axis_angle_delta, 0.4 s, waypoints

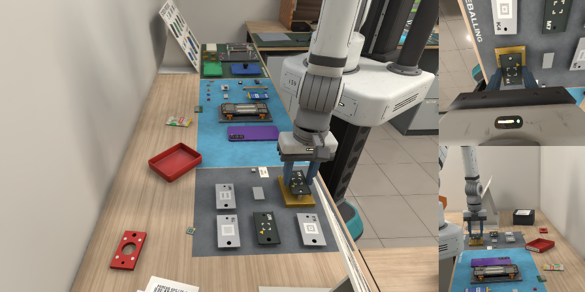R 389 196 826, 0 -1 -100, 84 -55 0, 43. Base. Camera 800 463 1261, -46 -66 -60, -82 58 0

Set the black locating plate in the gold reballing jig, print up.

position: -0.1 0.0 -0.2; rotation: -0.02 0.09 1.00 0.5; gripper: 3.6
base: 0.0 0.0 0.0
